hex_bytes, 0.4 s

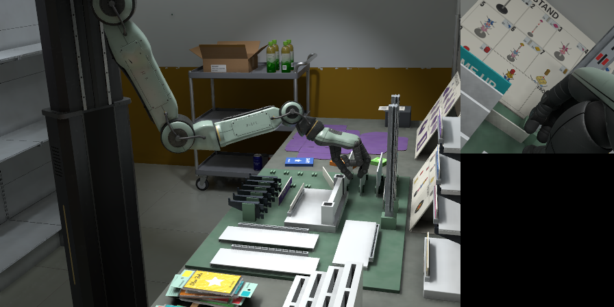R 347 592 1643, 29 95 -9, 91 -30 -27, 14, tips 19 40 148, 31 72 150, 8 72 149, -13 48 80. Base. Camera 705, -1 30 95, 100 5 0

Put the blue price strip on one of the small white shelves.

95DA5FA0D7BA8067FEE2C800800800800800800800800800800800800800800800
